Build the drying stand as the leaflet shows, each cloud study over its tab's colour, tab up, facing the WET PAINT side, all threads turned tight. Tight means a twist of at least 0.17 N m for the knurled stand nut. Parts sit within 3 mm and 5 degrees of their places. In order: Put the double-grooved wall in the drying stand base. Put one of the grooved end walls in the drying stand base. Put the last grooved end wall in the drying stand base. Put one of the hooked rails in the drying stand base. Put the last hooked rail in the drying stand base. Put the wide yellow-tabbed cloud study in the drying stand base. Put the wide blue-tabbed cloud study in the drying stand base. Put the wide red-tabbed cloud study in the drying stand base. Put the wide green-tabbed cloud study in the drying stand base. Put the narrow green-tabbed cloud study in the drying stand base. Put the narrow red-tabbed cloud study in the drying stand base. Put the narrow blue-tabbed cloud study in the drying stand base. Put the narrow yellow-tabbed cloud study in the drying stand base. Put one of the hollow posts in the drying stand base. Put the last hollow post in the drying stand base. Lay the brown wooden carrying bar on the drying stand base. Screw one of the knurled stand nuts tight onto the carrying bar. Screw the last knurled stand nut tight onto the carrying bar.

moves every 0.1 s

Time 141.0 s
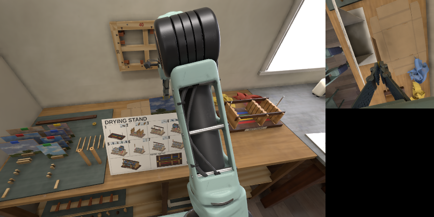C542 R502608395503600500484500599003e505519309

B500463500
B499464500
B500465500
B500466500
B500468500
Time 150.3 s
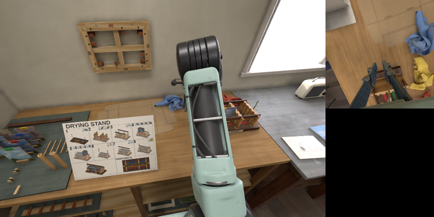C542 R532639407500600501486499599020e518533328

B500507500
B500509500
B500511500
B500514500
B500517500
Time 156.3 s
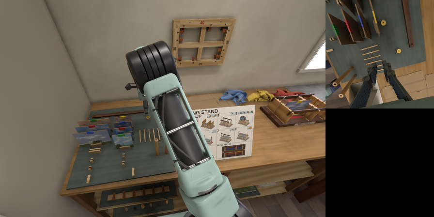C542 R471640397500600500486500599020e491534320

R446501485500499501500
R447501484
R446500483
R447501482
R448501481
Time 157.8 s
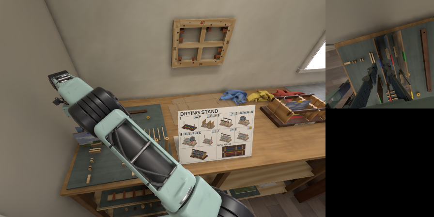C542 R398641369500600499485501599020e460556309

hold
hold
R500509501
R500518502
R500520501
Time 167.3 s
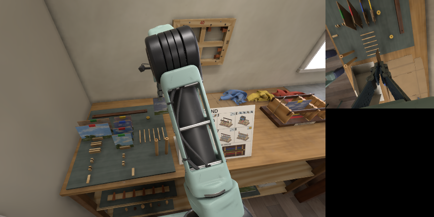C542 R494616402503600500485500599003e502526317

hold
hold
hold
B500499500
B500497500
B500494500
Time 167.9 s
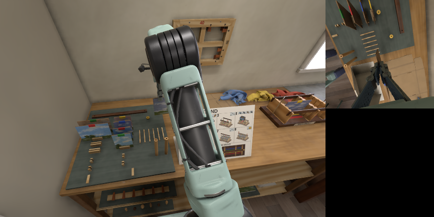C542 R494616402503600500485500599003e502526317

B500492500
B500490500
B500488499
B500485499
B500483500
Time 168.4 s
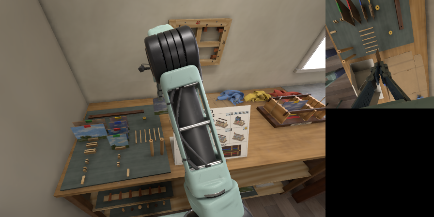C542 R494616402503600500485500599003e501526317

B500481500
B500479499
B500477499
B500475500
B500473500
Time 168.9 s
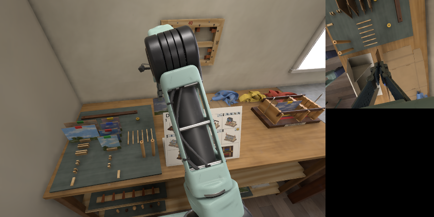C542 R494616402503600500485500599003e502526317

B500471499
B500470499
B500469499
B500467499
B500466499
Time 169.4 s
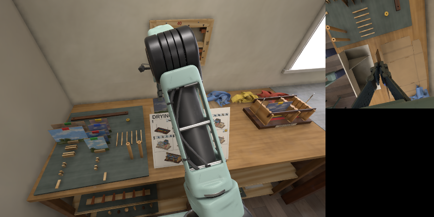C542 R494616402503600500485500599003e500526317

B500464499
B500464499
B500463499
B500461499
B500461499
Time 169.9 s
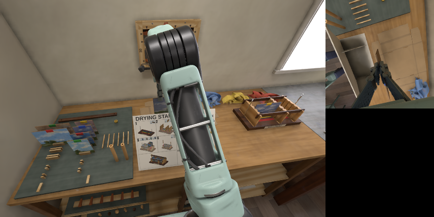C542 R494616402503600500485500599003e500526317

B500460499
B500460499
B500459499
B500459499
B500460499
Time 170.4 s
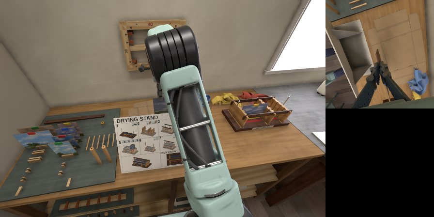C542 R494616402503600500485500599003e500526317

B500460499
B500460499
B500460499
B500460499
B500461500
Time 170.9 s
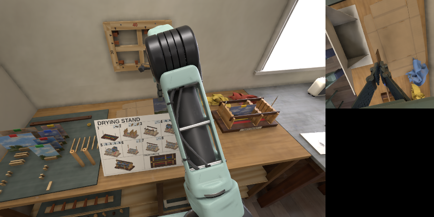C542 R494616402503600500485500599003e500526317

B500462500
B500463499
B500464499
B500465499
B500466499
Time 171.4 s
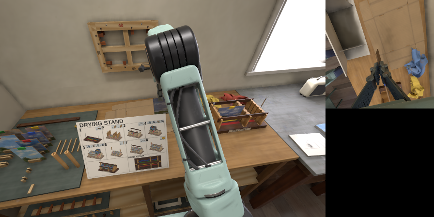C542 R494616402503600500485500599003e500526317

B500467499
B500469499
B500471499
B500473499
B500474500
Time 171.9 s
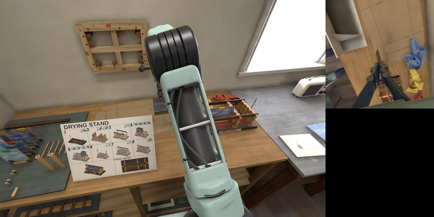C542 R494616402503600500485500599003e501526317

B500476500
B500478499
B500480499
B500482500
B500484500
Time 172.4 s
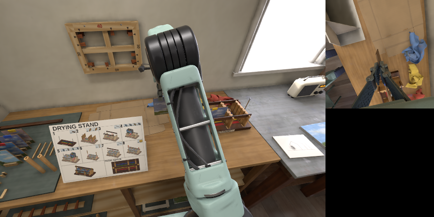C542 R494616402503600500485500599003e501526317

B500486500
B500488499
B500491499
B500494500
B500496500
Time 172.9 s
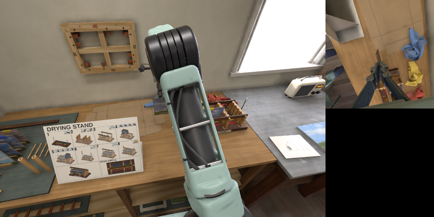C542 R494616402503600500485500599003e502526317

hold
hold
hold
R502483502
R506467505
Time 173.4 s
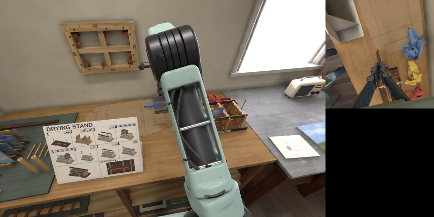C542 R495611403503600500485500599003e503526317

R516462513
R526469521
R535482527
R541494528500500499500
R543506526
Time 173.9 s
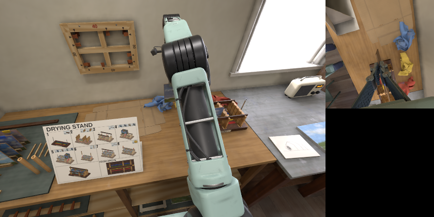C542 R512601415503600500485501599003e510532326

R544512523
R545516520501500499500
R546517517
R546518513
R548519511501499499500
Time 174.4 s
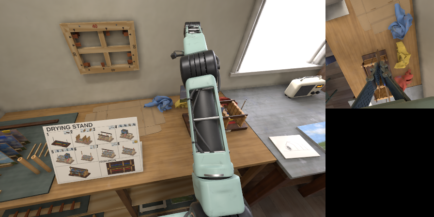C542 R534609424504600500485500599003e522543336

R548519507
R547517504
R543515501500500499500
R534513501
R520507500
